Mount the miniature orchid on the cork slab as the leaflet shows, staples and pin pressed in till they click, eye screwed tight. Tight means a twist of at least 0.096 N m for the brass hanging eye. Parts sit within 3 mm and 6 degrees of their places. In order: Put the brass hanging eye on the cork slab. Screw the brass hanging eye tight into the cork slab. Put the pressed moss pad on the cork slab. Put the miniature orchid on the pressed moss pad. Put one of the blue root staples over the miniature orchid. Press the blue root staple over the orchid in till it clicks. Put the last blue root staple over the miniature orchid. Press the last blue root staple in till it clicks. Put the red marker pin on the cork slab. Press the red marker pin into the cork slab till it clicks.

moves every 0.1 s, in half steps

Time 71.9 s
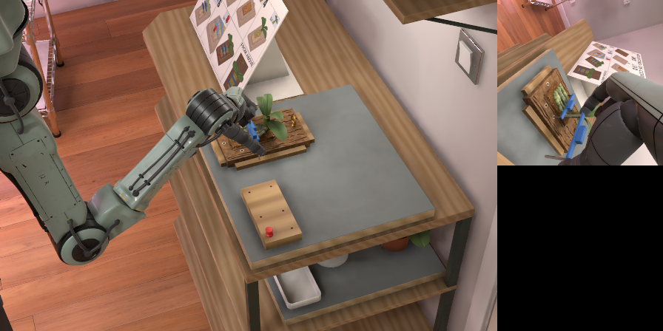C546 R486809577554582517469501595054t520505649i520603650m508554575r486551567e405802500

R452516598
R459528583
R471538562
R482542541
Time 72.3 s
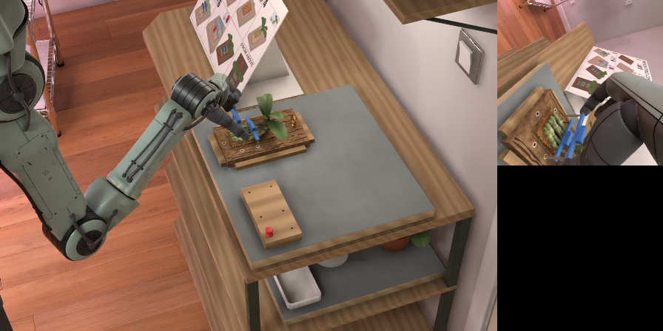C546 R478816593554582517469501595054t520505649i520603650m508554575r486551567e404802503

R491540518
R497528505
hold
R500502500
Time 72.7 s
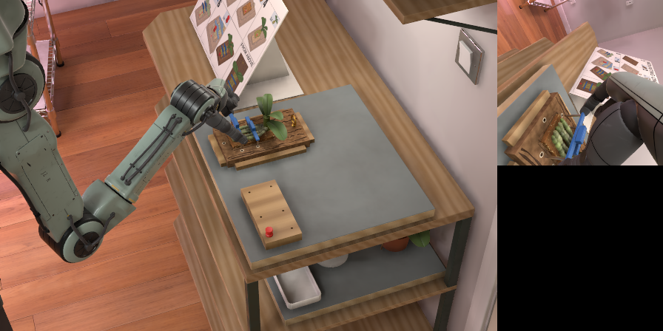C546 R478821595554582518468500595054t520505649i520603650m508554575r486551567e402802502

hold
hold
R500504500502500501500
R499506502
R499508502
